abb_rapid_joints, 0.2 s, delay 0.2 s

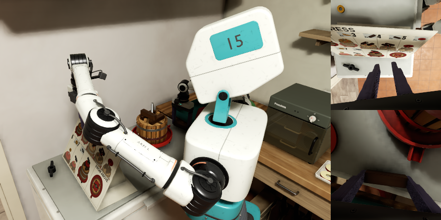R joints 107 82 -121 88 93 -76 -73, 404 -541 48, 0 0 -100, 98 -22 0, 99. L joints 114 7 -93 46 -72 106 -63, 560 81 325, -1 0 -100, -97 26 1, 30. Torso joints 396. Base. Camera -61 710 861, 37 -80 -47, -90 -44 4
T_ROB_R: MoveAbsJ [106.9,81.8,-120.8,87.8,92.9,-75.9,-72.6], vmax, fine, tool0;
T_ROB_R: g_MoveTo 98.9;
T_ROB_L: MoveAbsJ [113.9,6.7,-93.0,46.5,-72.0,106.2,-63.3], vmax, fine, tool0;
T_ROB_L: g_MoveTo 29.6;
Set_torso [395.7];
Set_base [0.0,0.0,0.0];

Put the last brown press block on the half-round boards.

T_ROB_R: MoveAbsJ [112.6,78.3,-113.2,89.2,94.6,-88.9,-67.1], vmax, fine, tool0;
T_ROB_R: g_MoveTo 89.9;
